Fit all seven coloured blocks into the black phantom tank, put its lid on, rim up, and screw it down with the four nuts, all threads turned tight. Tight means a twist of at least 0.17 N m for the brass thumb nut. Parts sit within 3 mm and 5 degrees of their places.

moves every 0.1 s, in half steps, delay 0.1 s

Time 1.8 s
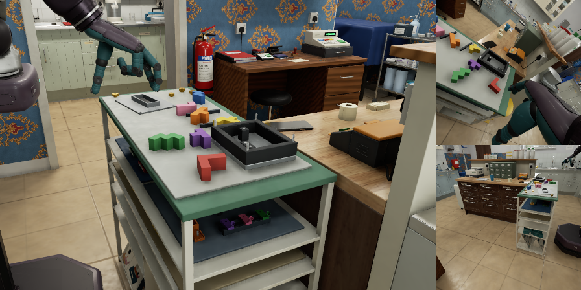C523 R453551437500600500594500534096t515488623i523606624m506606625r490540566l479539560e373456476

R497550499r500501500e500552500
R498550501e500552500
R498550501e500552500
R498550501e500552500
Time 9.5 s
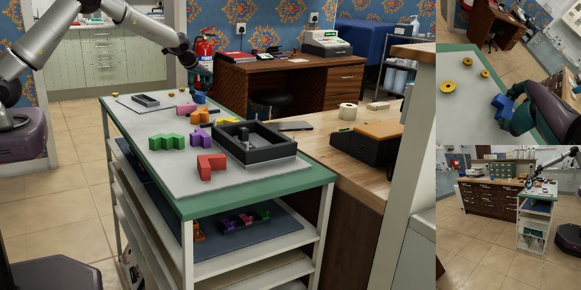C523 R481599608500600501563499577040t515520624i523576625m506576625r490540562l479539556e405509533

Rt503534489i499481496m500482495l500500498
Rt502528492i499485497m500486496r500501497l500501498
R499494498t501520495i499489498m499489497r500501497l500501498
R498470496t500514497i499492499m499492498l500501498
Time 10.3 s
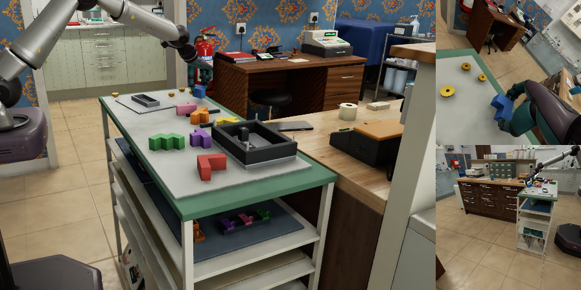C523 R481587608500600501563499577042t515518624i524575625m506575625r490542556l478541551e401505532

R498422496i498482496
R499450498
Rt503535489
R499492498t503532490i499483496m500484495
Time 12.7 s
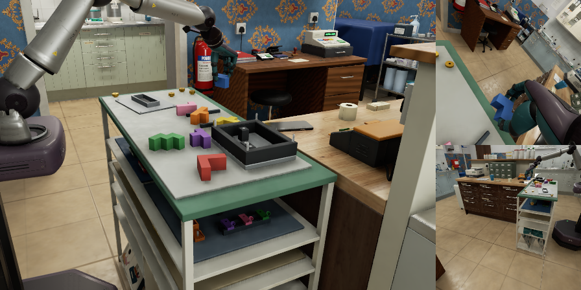C523 R503577586500600501563499577042t515518624i524575625m506575625r490543556l478541551e421503509

Rt502528493i498487497m499487496
Rt503532491i498484497m499485495
Rm499484495
R501498493500502500500
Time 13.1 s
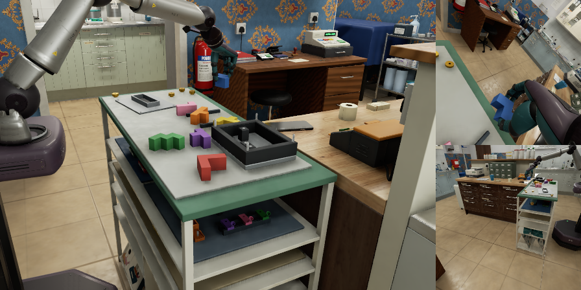C523 R503577586500600501563499577041t516518624i524575626m506574625r490543556l478541551e421503509

R507498471500516500500m500485495
R514496442500534500500t502530492i499486497
R524496407500558500500t502528493i499487497m500487496
R530496381498574501500t502526493i499488497m500488496
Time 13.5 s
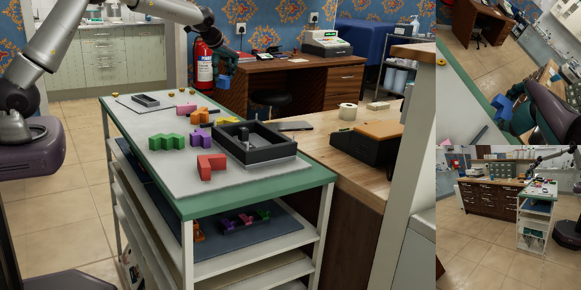C523 R506577578500600501576500565041t515518624i524574626m506574625r490543556l478541551e417500509

R537496363498584501500t501524495i499489498m500489497
R540496357498588501500t501523495
R541496354497592499500t501524495
R541496354497592499500
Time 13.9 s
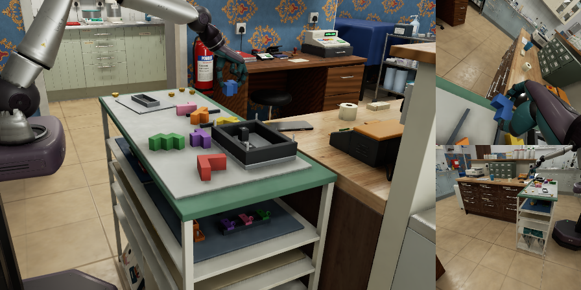C523 R512577554499600500598501518042t515518625i524574625m507574625r490543556l478541551e409496513

R540496353497592499500
R540496353497592499500
R540498353497592499500
R541498354496592500500
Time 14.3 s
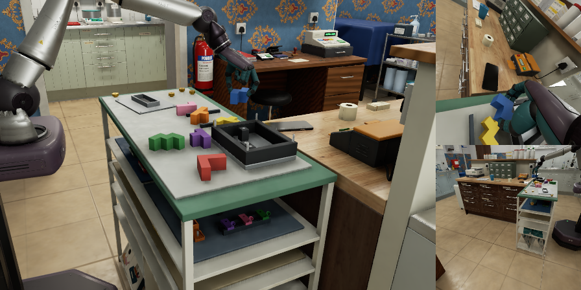C523 R519576529499600500593501463042t515518625i524575625m507574625r490543556l478541551e409500519

R541498354496592500500
R538500358496588500500
R534510374497578499500
R526522397497564499500t502523495i499490498
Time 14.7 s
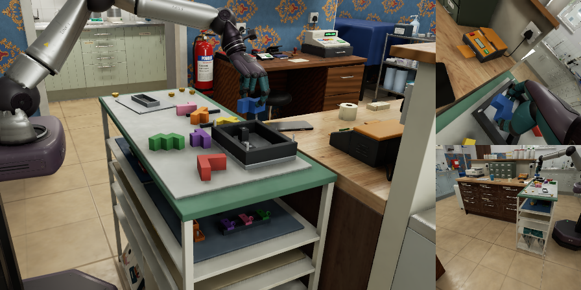C523 R526577504499600499561500421042t515518625i524575625m507574625r490543556l478541551e420509522

R517540431497542499500
R509552463498522501500
R503542485500508500500
Rt502525494i499489498
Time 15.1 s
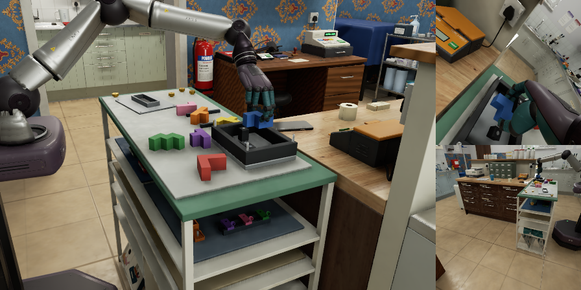C523 R529584496499600498545499411042t515518625i524575625m507574625r490543556l478541551e427516522

hold
hold
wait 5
R497500499502502499500
R496504502
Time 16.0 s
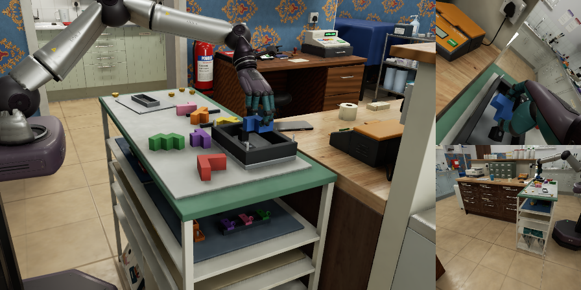C523 R529585496499600498545499411042t515518625i524575625m507574625r490543556l478541551e427516523

R496512502502502499500
R498520501
R500530500i499488498m499488496
R500536500
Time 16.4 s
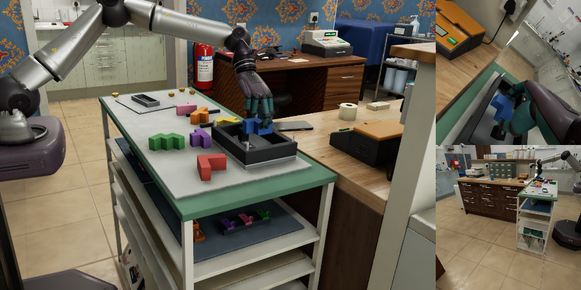C523 R529589496499600499544500410042t515518625i524575625m506574625r490543556l478541551e427517523

R500540500
R497540499t502519496i499491498m500491497
R497528499t501507499i500497499m500497499
Rt500499500i500501500m500501500
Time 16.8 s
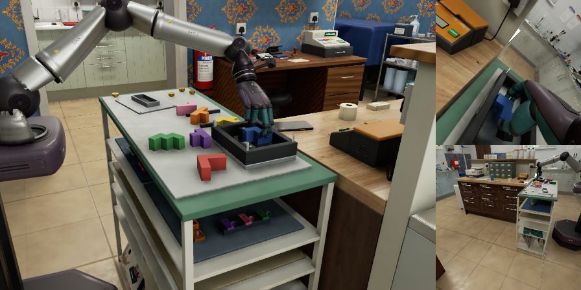C523 R529596497499600499544499410042t516518625i524575625m506575625r490543556l478541551e429520525

Rt500497500i500503500m500503500
R499500498t500495500i500505500m500505500
Rt499494500i500506500m500506500r500500503l500499501
Rt499497500i500503500m500504500r500499504l501498505
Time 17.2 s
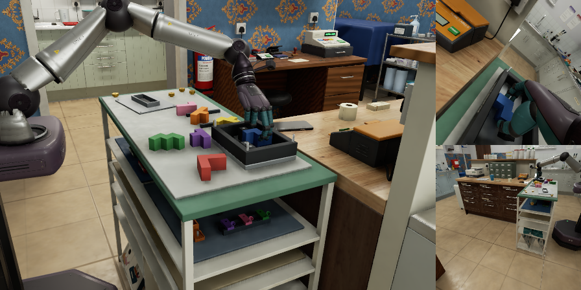C523 R529596497499600499544500410052t516513625i524580625m506580625r490543557l478541551e429520525

Rm500501500r500498507l500499504
Rt500501500l500499503
Rr500500503l500500502
Rr500500502
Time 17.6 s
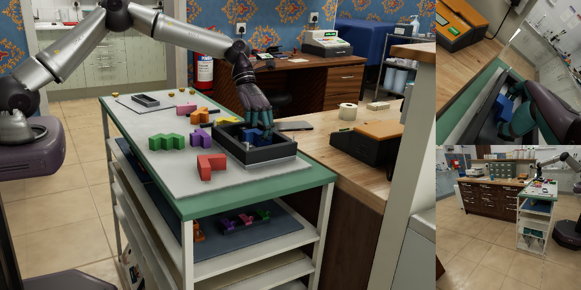C523 R529596497499600499544500410054t515512625i524581625m506581625r490541564l478540557e429520525

Rr500500502l501500502
hold
Rl501500502
R499494498r500499501
R499466498
R493436499l500500501
R469418501
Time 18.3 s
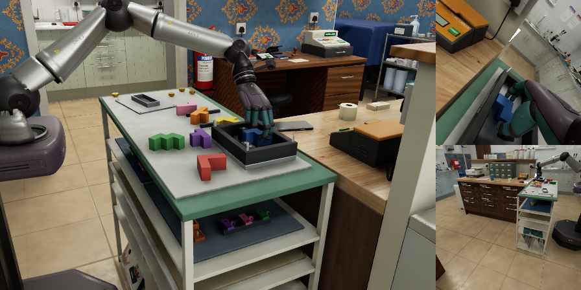C523 R529593497499600499544500410054t515512625i524581625m506581625r490540566l479539559e428518524

R438424504502502499500t500494500i499506500m500506500
R402448508t500485500i499515500m500516500
R376476511502502499500i500514500
R361492513
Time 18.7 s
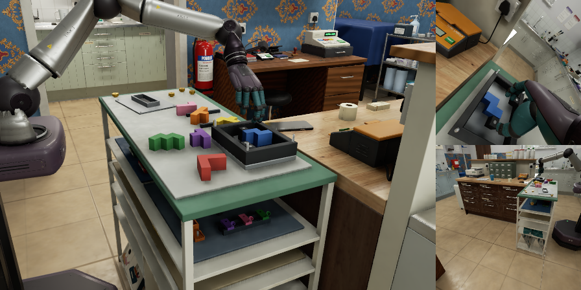C523 R517581498500600500544500410074t515503625i523592626m506592626r490540566l478539560e414506525

R361502513502502499500
R379518512i500501500
R406536508
R443552504
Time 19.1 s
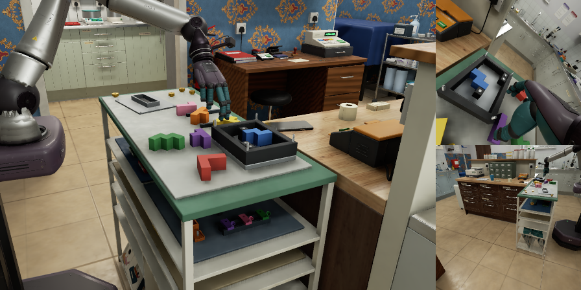C523 R493584501501600501543500410085t515497625i524597625m506597625r490540566l478539560e396498525

R471558502
R490542499
hold
R496506497
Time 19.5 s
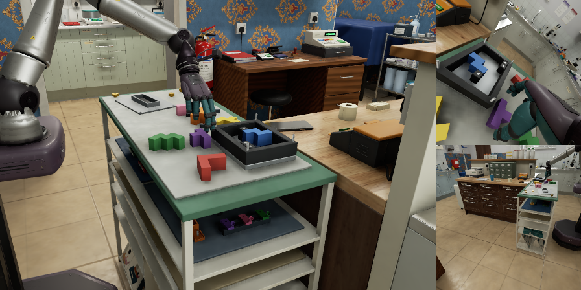C523 R489591501501600500543500410085t515497625i524597626m506597625r490540566l478539560e396499527

R496500497
hold
hold
hold
R501512497
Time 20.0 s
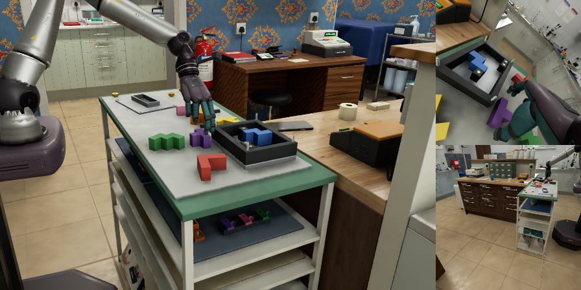C523 R489592501501600500543500410085t515497625i524597625m506597625r490540566l478539560e396499527

R501526497499502503500
R501538497
R501536497
R498524496
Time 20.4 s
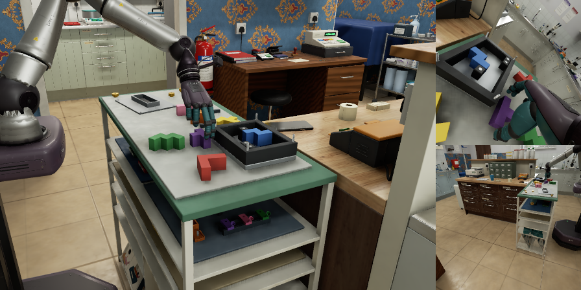C523 R489597501499600500542500409085t515497625i524597626m506597625r490540566l478539560e398502529

hold
hold
R499500498t500505500i500494500m500494500
Rt500511500i500488500m500488500
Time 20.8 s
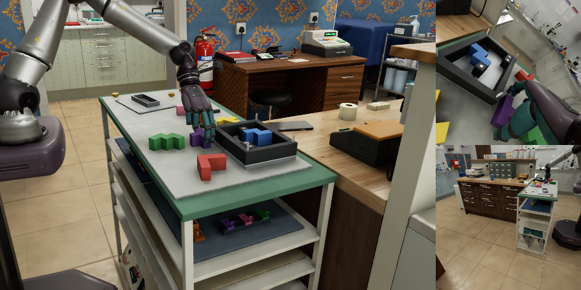C523 R489599501499600500542500409083t515498625i524595626m506596625r490540566l478539560e399502530

Rt500511500i500489500m500488500
Rt500504500i500499500m500498500
Rt501519499i499493500m500493499r500501498l500500498
Rt502538494i498484499m500484497r500500497
Rt503547489i498476498m499477495l501500497
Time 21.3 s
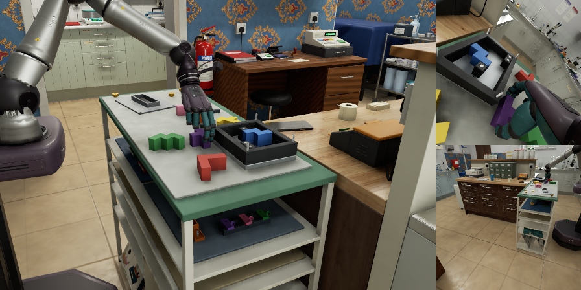C523 R489599501499600500542500409066t515507625i524588626m506588625r490540565l478539559e399502530

Rr500500497
Rt504548486i499472496m499473493r500500497l501501498
Rt503546488i499473497m500474494l501501498
Rt502540491i499478498m500478496r500500497l500500498
Rt501532494i499482498m500482497l500500498
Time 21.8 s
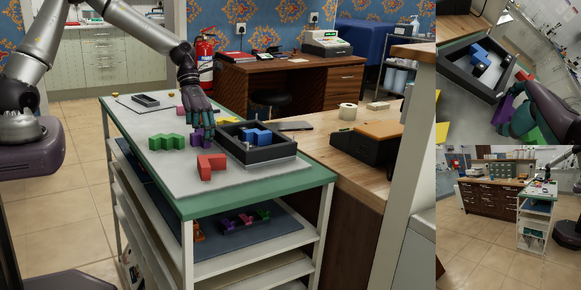C523 R489599501499600500542500409065t515508625i524587626m507588625r490540561l479540555e399502530

R499492498t501524497i499487499m499486498r500501497l500500498
R499462498t501515499i499491500m499491499r500501497l500501498
R501428497t501511499i499494500m499494499l500501498
R508400498t501508500i500496500m500495500r500501498l500501498
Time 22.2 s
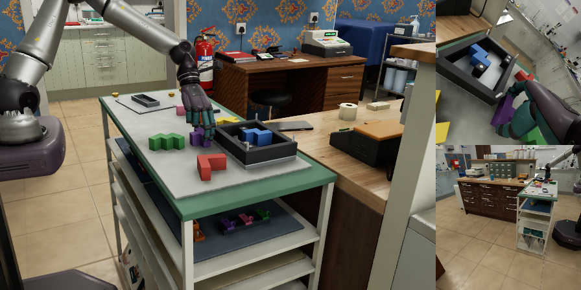C523 R489593501499600500542500409066t515506624i524587625m506587625r490541557l478541552e397500528

R522392499t501514499i500492500m500492499r500502499l500501499
R560410506t501527497i499487499m500487498r500502500l500500501
R601438513500498500500t502541492i499480498m500481496
R631470519t503542492i498479498m499479496l501500500
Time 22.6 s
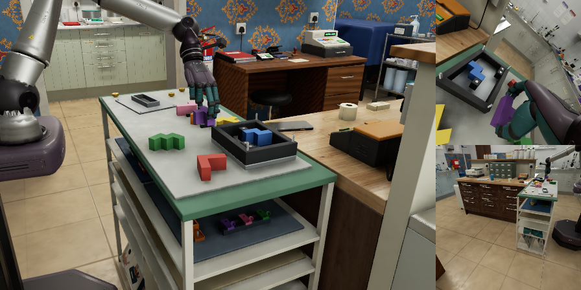C523 R496578502500600500542500409066t515506624i524586625m506587625r490543557l478541552e400499525

R644490521t503541492
R640506519t503537494i499482499m499481497r500500499
R625520516t502532495i499485499m500485497l500500499
R588540511t502526497i500488499m500488498
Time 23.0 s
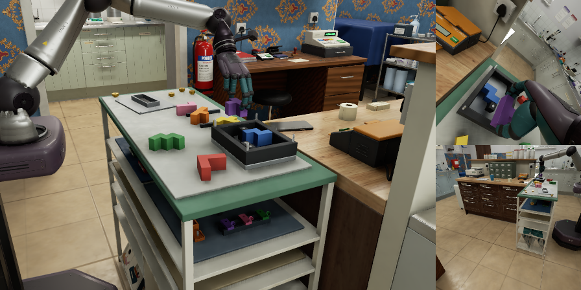C523 R520577506499600500543500410065t515506624i524586625m506586625r490543556l479542551e421513526

R551552506t501521499i499490500m500490499
R520542503t501518499i500491500m500491499
R504520500501498497500t501516499i500492500m500492499
Rt501524498i499489499m500489498
